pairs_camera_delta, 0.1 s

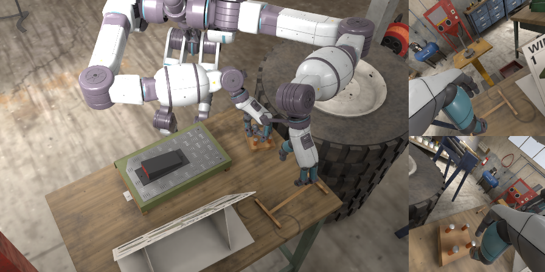R 193 -1 1491, -2 73 68, 84 38 -38, 16, tips 22 33 153, 23 83 155, 9 54 93. L 273 100 1249, -9 49 87, -52 -77 38, 68, tips 22 -13 153, 33 -102 155, 9 -102 154. Base. Camera 1255, 0 -61 -79

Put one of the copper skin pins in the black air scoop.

R: position x=+0 y=+9 z=+12 grip=+1 thumb thumb_x=+0 thumb_y=+0 thumb_z=+0 index index_x=+0 index_y=+0 index_z=+0 middle middle_x=-1 middle_y=+0 middle_z=+0 | L: position x=+0 y=+0 z=+0 grip=+1 thumb thumb_x=+0 thumb_y=+0 thumb_z=+0 index index_x=+0 index_y=+0 index_z=+0 middle middle_x=+0 middle_y=+0 middle_z=+0 | base forward=+0 left=+0 turn_left=+0.0
